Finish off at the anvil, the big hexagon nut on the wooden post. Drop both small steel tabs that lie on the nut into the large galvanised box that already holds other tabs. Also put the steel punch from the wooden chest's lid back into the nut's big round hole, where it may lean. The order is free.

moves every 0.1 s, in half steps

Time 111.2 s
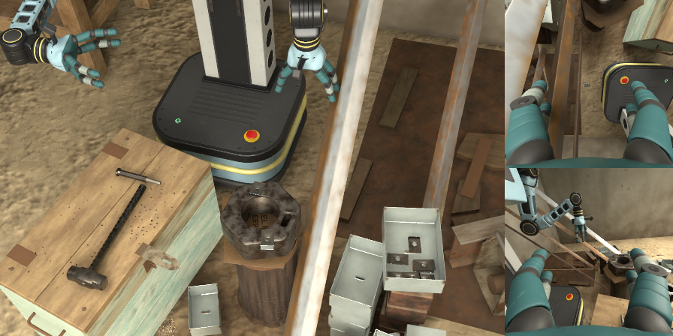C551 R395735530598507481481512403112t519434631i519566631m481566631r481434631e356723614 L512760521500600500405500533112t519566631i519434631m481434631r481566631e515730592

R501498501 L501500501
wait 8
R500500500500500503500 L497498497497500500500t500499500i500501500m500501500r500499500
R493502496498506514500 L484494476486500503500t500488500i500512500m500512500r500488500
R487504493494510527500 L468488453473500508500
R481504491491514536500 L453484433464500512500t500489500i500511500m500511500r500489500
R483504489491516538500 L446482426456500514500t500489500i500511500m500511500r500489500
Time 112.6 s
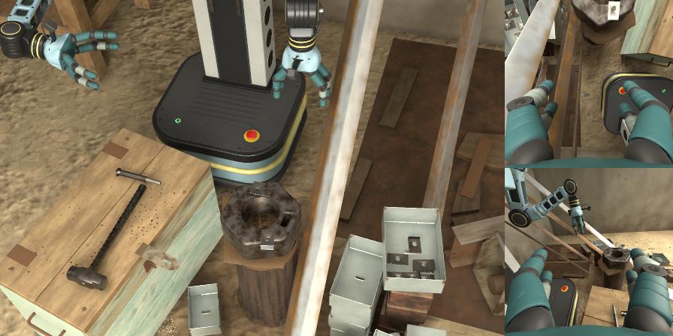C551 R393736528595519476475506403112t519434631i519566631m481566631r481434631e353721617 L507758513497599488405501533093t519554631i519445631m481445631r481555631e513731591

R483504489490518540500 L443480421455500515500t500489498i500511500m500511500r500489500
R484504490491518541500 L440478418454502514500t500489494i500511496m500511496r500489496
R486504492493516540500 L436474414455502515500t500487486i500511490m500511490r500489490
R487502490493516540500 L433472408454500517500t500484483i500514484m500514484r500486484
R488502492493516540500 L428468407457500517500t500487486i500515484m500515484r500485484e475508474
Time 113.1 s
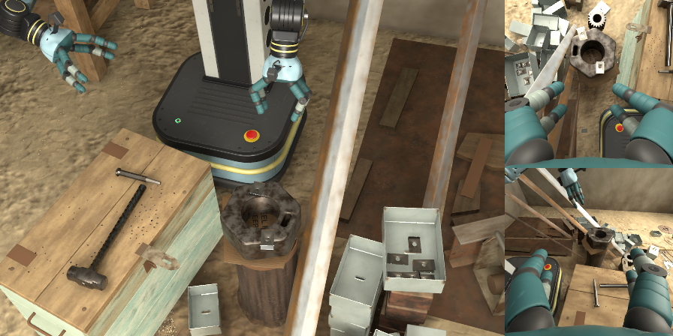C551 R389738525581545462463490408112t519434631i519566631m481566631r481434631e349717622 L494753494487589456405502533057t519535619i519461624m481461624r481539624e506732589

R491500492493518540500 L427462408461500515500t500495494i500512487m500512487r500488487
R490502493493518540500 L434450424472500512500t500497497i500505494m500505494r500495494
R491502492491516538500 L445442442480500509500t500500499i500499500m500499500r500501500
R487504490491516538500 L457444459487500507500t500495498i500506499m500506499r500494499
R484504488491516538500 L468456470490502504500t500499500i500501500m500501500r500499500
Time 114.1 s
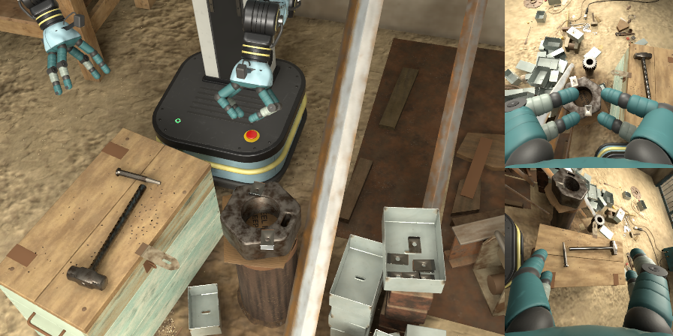C551 R382741519538572442457458420112t519434631i519566631m481566631r481434631e344711625 L477739475479575438406500533028t519523610i519479610m481479610r481521610e498734575

hold
hold
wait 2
R503498503 L503500503
hold
hold
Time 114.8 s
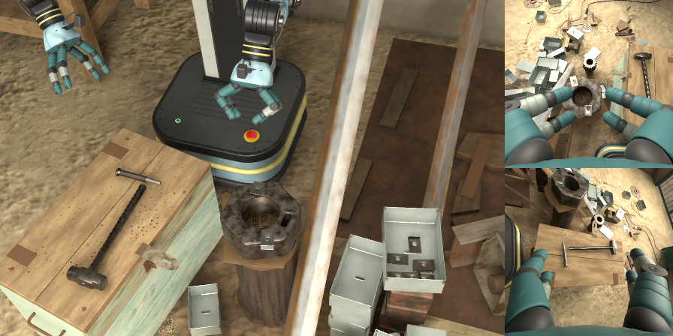C551 R382741519538572442457458420112t519434631i519566631m481566631r481434631e344711625 L477739475479575438405500533037t519526611i519473611m481473611r481527611e499734576

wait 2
R501504501 L501504501
R501514501e500514500 L501514501e503516500
R501528501e500530500 L501528501e501530499
R501540501e499544499 L500540500e500544497
R501550501e500550500 L500550500e500548500
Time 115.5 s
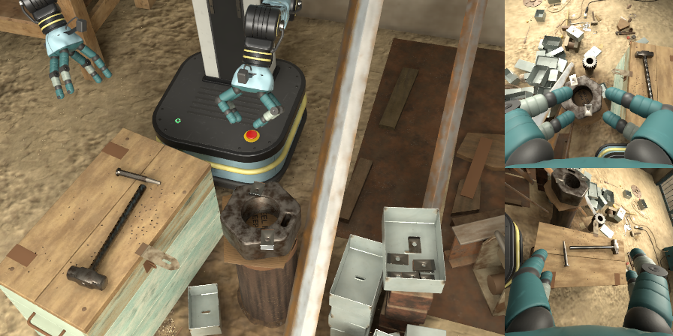C551 R382745519538572442457458420112t519434631i519566631m481566631r481434631e344716625 L477744475479575438405500533037t519526611i519473611m481473611r481527611e499739576

R501560501e501552501 L501560501e503550506
R501558501e501552501 L501558501e502550504
R500556500e503552500 L501556501e500550503
R500548500e500550500 L501550501e500550500
R500548500e500550500 L501548501e500550500
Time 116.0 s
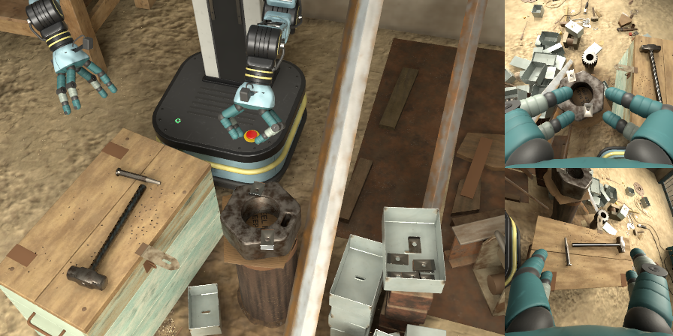C551 R382758519538572442457458420112t519434631i519566631m481566631r481434631e345727625 L477757475479575438405500533037t519526611i519473611m481473611r481527611e499750577

R501548501e500550500 L501548501e500550500
R501548501e500550500 L501548501e499550499
R501548501e500550500 L501550501e500550500
R501546501e500550500 L501548501e500550497
R501548501e500550500 L500548500e500550497
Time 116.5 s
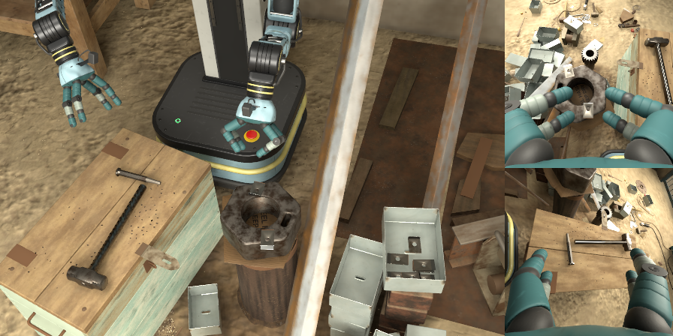C551 R382769519538572442457458420112t519434631i519566631m481566631r481434631e345738625 L477768475479575438405500533037t519526611i519473611m481473611r481527611e499761577

R501548501e500550500 L500548500e499550499
R500548500e500550500 L500548500e500550500
R500548500e500550500 L501548501e500550500
R500548500e500550500 L501548501e500550500
R501548501e500550500 L501548501e500550500
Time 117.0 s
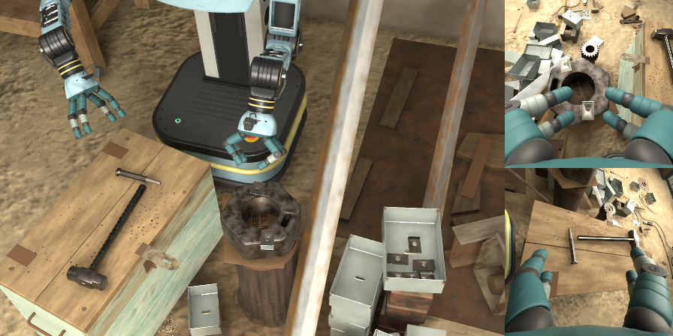C551 R382780519538572442457458420112t519434631i519566631m481566631r481434631e345750625 L477779475479575438405500533037t519526611i519473611m481473611r481527611e499772577

R501548501e500550500 L501550501e500550500
R501548501e500550500 L501550501e500550500
R501544501e499548499 L501544501e500550497
R500534500e497546497 L500534500e498550493
R500522500e497532497 L500522500e498536493
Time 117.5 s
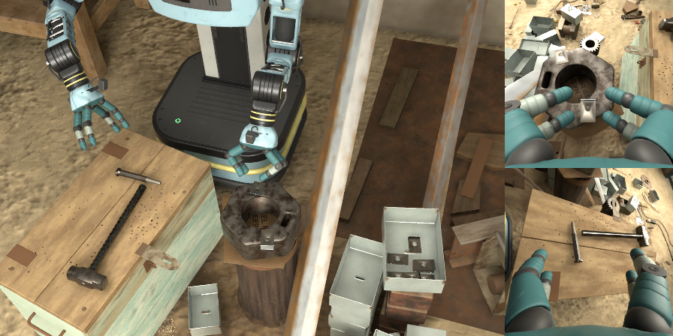C551 R382791519538572442457458420112t519434631i519566631m481566631r481434631e345760625 L477789475479575438405500533037t519526611i519473611m481473611r481527611e499783576

hold
hold
hold
hold
hold
L500518494
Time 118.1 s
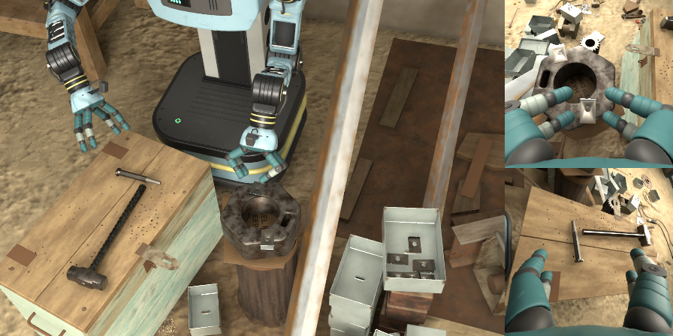C551 R382792519538572442457458420112t519434631i519566631m481566631r481434631e344762625 L477791475479575438405500533037t519526611i519473611m481473611r481527611e499785576

L500534489
L498546487
L500546492
L501538496
L501528499
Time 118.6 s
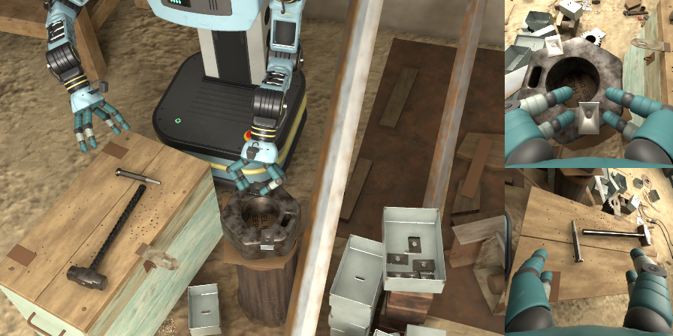C551 R382792519538572442457458420112t519434631i519566631m481566631r481434631e344762625 L477799473479575438405500533037t519526611i519473611m481473611r481527611e499785577

L501516501
hold
L501510501501500501500
hold
Lr500501501
Lt500496499i500504498m500504499r500496499
Lt500490498i500510498m500510498r500490498
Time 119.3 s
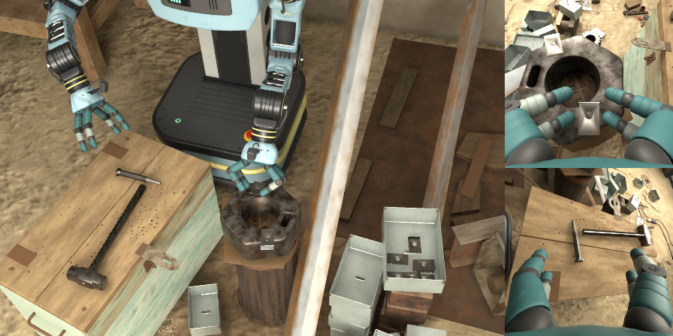C551 R382792519538572442457458420112t519434631i519566631m481566631r481434631e344762625 L477800473478575438406500533036t519526611i519474611m481474611r481526611e499785578

hold
Lt500494499i500506499
Lt500496499i500505499m500505500r500495500
Lt500499500i500502499m500501500r500499500
Lt500496498i500506497m500505498r500495498
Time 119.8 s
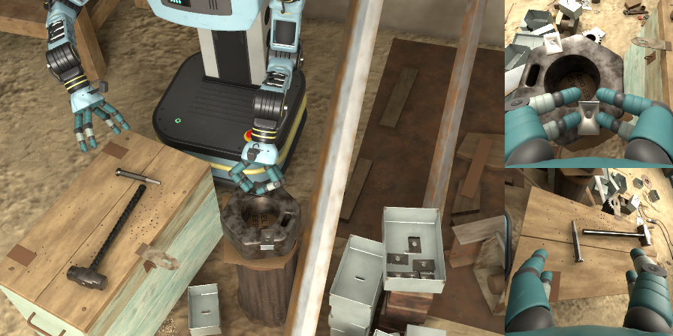C551 R382792519538572442457458420112t519434631i519566631m481566631r481434631e344762625 L477801473478575438405500533016t519516609i519484609m481483608r481517608e499785578

Lt500494496i500509493m500509494r500491494
Lt500493495i500511492m500512492r500488492
Li500508494
L500504500t500499499i500503499m500511493r500489493
L500494500t500505504i500492507m500503501r500497501
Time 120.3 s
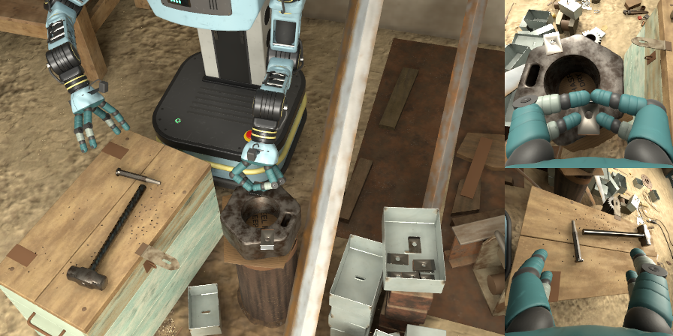C551 R382792519538572442457458420112t519434631i519566631m481566631r481434631e344762625 L477801473478576438405500533000t519510605i519494602m481483608r481517608e499785578

L500482500m500504501r500496501
L500462500
R501498501 L501450501m500505500r500495500
L501458501r500495499
Lm500506498r500494498
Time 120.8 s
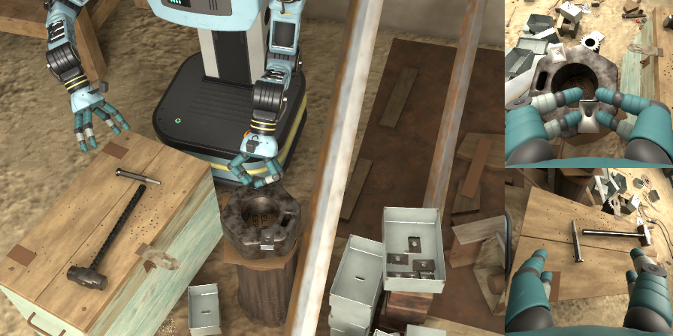C551 R382792519538572442457458420112t519434631i519566631m481566631r481434631e344762625 L477793473478575438405500533013t519515609i519485609m481483612r481517612e498785575

Lm500506497r500494497
Lr500493496
Lm500507495r500493495
L502500504
L504502528506500506500m500508494r500492494
L508508555510500510500r500492494
L516522576514500511500m500508493r500492493
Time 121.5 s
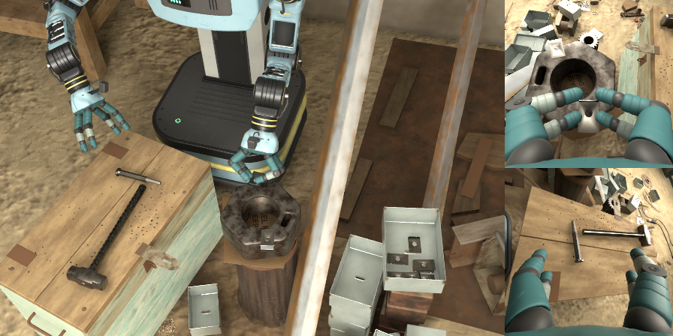C551 R382792519538572442457458420112t519434631i519566631m481566631r481434631e344762625 L477793477476576440406496533013t519515609i519485609m481483611r481517611e498785578

L522538581513498512500m500509493r500491493e520484583
L525554579510498510500r500491493e546478591
L527564573507496510500m500510493r500490493e555472591
L533572567504496507500e546464591
L538580564503494506500r500490492
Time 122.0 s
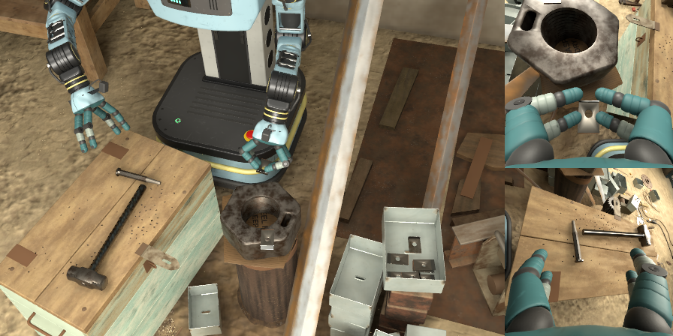C551 R382792519538572442457458420112t519434631i519566631m481566631r481434631e344763625 L483805494472579445406487530013t519515609i519485609m481483610r481517610e506780598

L545588563500494506500m500511492r500489492
L551594560499492504500
L561598555497490503500m500512491r500488492
L568596548494488503500
L579590539492488500500m500513491r500488491
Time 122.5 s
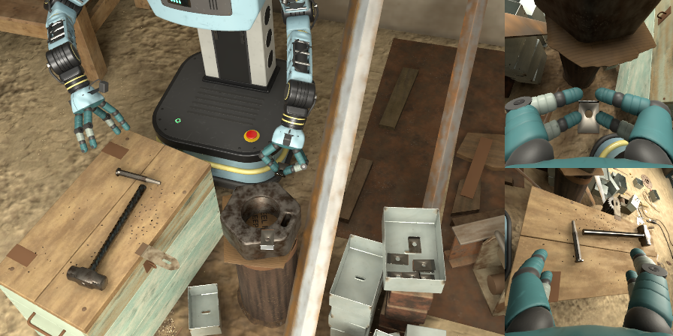C551 R382792519538572442457458420112t519434631i519566631m481566631r481434631e344762625 L494826506472577442404484524013t519515609i519485609m481483610r481517610e512770613

L591582529490486499500m500513490r500487491
L602568514489486497500e544486503
L612554501489484497500m500514490e552492492
L617532484489484495500r500486490e559496482
L619512470489484495500m500514489e560498474
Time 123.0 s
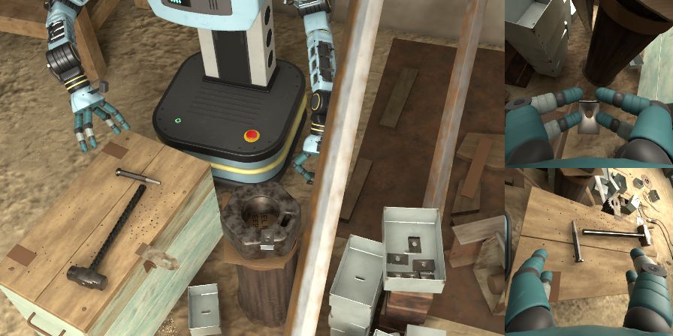C551 R382792519538572442457458420112t519434631i519566631m481566631r481434631e344762625 L517840509480572433402487515013t519515609i519485609m481483610r481517610e524767614

L615492455491486495500e554502469
L609476446491486495500m500515489r500485490
L602462439493488493500m500515488r500485489
L596452437494490494500m500516488r500484489
L590444431494490494500
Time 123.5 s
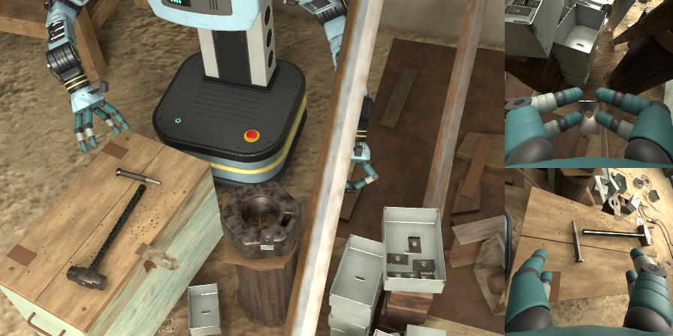C551 R382792519538572442457458420112t519434631i519566631m481566631r481434631e344762625 L542835497489568428401491506013t519515609i519485609m481483610r481517610e535768606

L584442429494490494500m500516487r500484488
L579438423496490493500m500517487r500483488
L574438419496492493500r500483487
L569442413497492494500m500517486r500482487
L561450412497492494500
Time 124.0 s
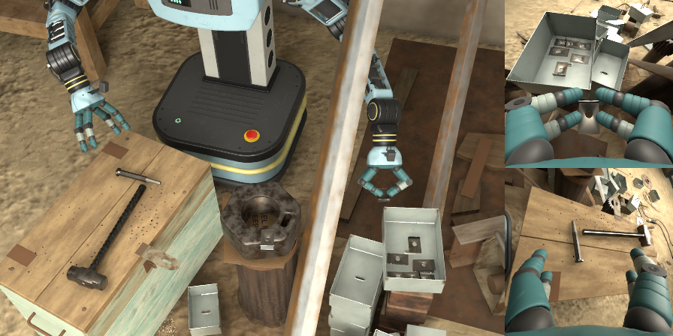C551 R382792519538572442457458420112t519434631i519566631m481566631r481434631e344762625 L559822479496566425400495500013t519515609i519485609m481483610r481517610e543770593

L549466414497490492500m500518486r500482486
L535482420497492492500m500518485r500481485
L520500433498494493500
L507512449500494494500m500519485
L501512470m500519484r500480484
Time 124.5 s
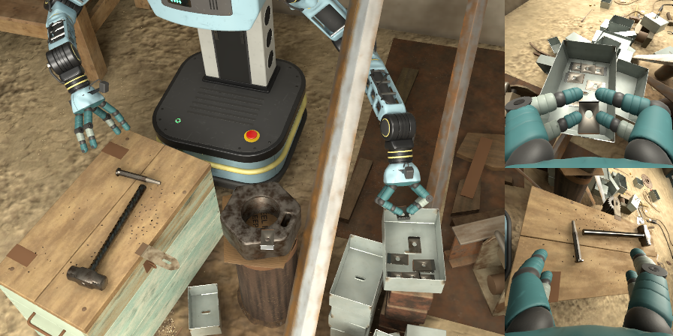C551 R382792519538572442457458420112t519434631i519566631m481566631r481434631e344762625 L567819462503565424400500495013t519515609i519485609m481483610r481517610e545773577

hold
L499502499m500520484
Lm500520483r500479483
hold
Lr500479482
Lm500521482r500478482
L499498501
Lr500478481
Lm500522481
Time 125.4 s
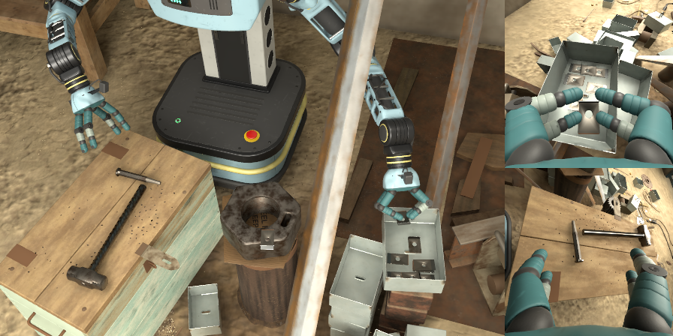C551 R382792519538572442457458420112t519434631i519566631m481566631r481434631e344762625 L567820461505565424400500494013t519515609i519485609m481483610r481517610e544773575

Lr500477480
Lm500522480
Lr500477479
hold
Lt500511501i500489501m500513485r500485484
Lt500512502i500488502m500512487r500487486
Li500489502m500510488r500489487
Lm500509490r500491489
Lm500508492r500492492
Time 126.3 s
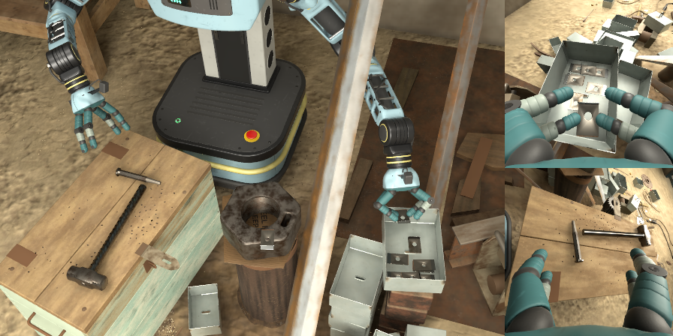C551 R382792519538572442457458420112t519434631i519566631m481566631r481434631e344762625 L567820461505565424400500494036t519526611i519474611m481482607r481517606e544773575

Lm500507493r500494494
Lm500506495r500496496
Lm500505497r500497498
Lm500503498r500499500
Lm500501500r500500501
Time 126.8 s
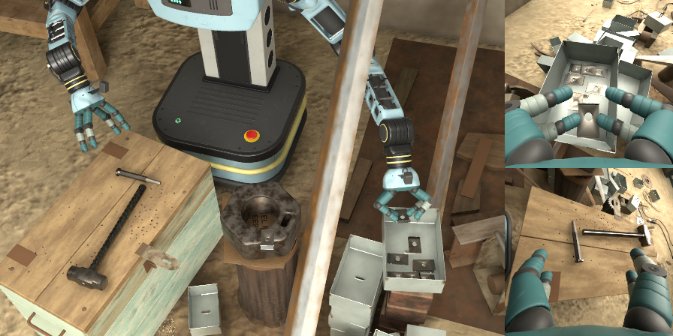C551 R382792519538572442457458420112t519434631i519566631m481566631r481434631e344762625 L567820461505565424400500494037t519526611i519473611m481482606r481517605e544773575

Lm500500501r500502502
Lm500498502r500504503
Lm500495504r500506504
Lm500492504r500507504
Lm500493504r500506503
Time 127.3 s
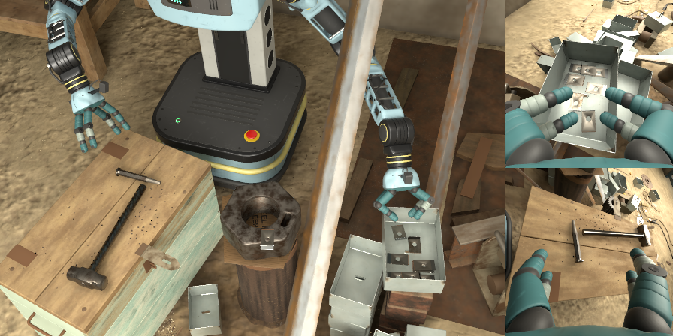C551 R382792519538572442457458420112t519434631i519566631m481566631r481434631e344762625 L567820461505565424400500494037t519526611i519473611m481477610r481523610e544773575

Lm500495502
Lm500497501
hold
Lr500501500
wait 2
L499488527503502503500
L496480554504502504500e513484551
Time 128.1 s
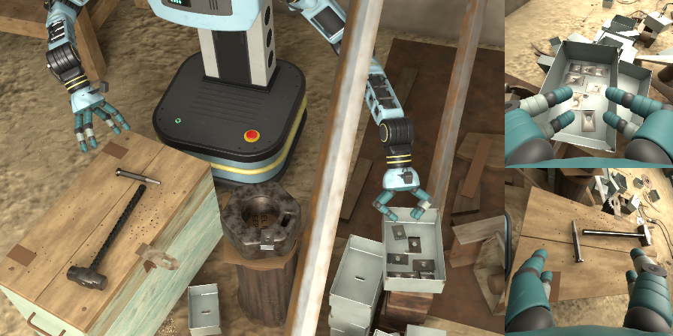C551 R382792519538572442457458420112t519434631i519566631m481566631r481434631e344762625 L567819462504565424400500494037t519527611i519473611m481473611r481527611e544773576

L479492583504502507500
L461514596504504507500
L443538600504504507500
L432552598503504506500
L423560592502504504500
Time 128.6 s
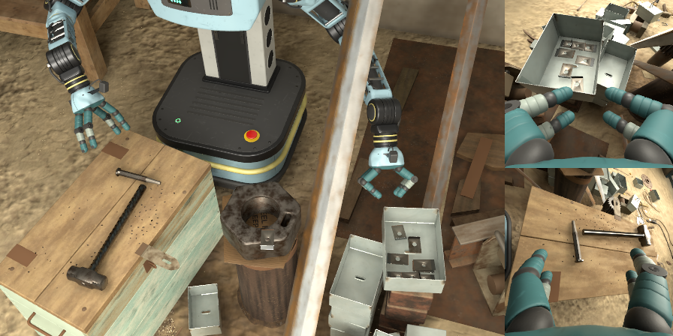C551 R382792519538572442457458420112t519434631i519566631m481566631r481434631e344762625 L558823482500568427400496496037t519527611i519473611m481473611r481527611e540771595

L417562587502504504500
L413562580503506503500
L407560575503506503500
L401556569503508503500
L394548562506510503500
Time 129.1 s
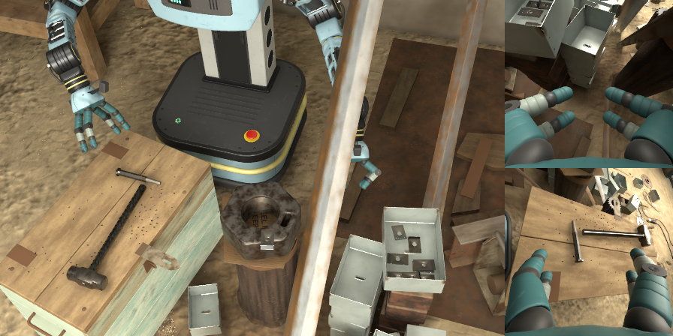C551 R382792519538572442457458420112t519434631i519566631m481566631r481434631e344763625 L538837500496569428400494500037t519527611i519473611m481473611r481527611e526770609

L387536552507512504500
L379520540510514504500
L376496526513518504500
L374474513517520505500e442502509
L383450499517520505500e463504501
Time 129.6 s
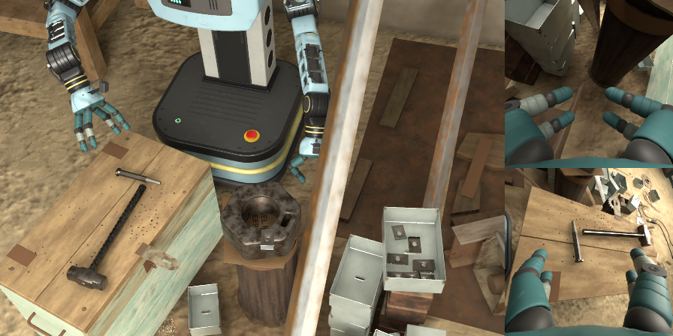C551 R382792519538572442457458420112t519434631i519566631m481566631r481434631e344762625 L511840508487575435401492511037t519527611i519473611m481473611r481527611e511769614

L394430487517518505500e486508492
L407412478514516502500e509514481
L419400472513512501500e509524470
L431394462508510500500
L441392452506506500500
